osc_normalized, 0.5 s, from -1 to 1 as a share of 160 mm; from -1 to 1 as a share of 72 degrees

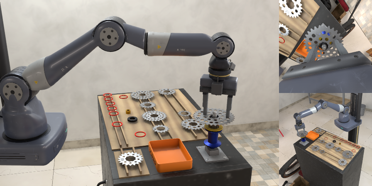R 715 -35 159, 0 0 -100, 95 -31 0, 62. Base. Camera 508 -1065 624, -4 93 -36, 100 4 -1

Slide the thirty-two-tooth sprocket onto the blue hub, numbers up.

[-0.039, -0.004, 0.002, 0.000, 0.000, 0.000, -0.12, 0.000, 0.000, 0.000]
